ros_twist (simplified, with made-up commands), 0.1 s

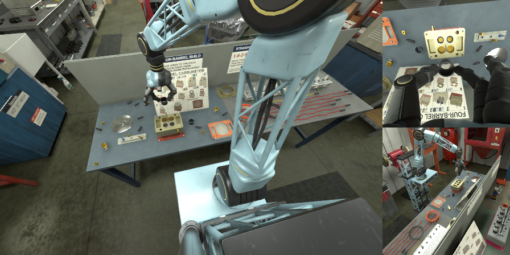R 557 224 1110, 0 3 -100, 12 99 3, 36, tips 0 -30 176, 30 94 176, 0 29 178, -30 96 176. Base. Camera 8 189 1614, 54 -12 -83, -22 -98 0

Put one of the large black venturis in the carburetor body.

twist: {linear: {x: -0.011, y: 0.040, z: -0.224}, angular: {x: -0.02, y: 0.00, z: 0.71}}
gripper: {position: 0.022}
thumb: {thumb_x: 0.000, thumb_y: 0.000, thumb_z: 0.000}
index: {index_x: 0.000, index_y: 0.000, index_z: 0.000}
middle: {middle_x: 0.000, middle_y: 0.000, middle_z: 0.000}
ring: {ring_x: 0.000, ring_y: 0.000, ring_z: 0.000}
cmd_vel: {linear: {x: 0.000, y: 0.000}, angular: {z: 0.00}}
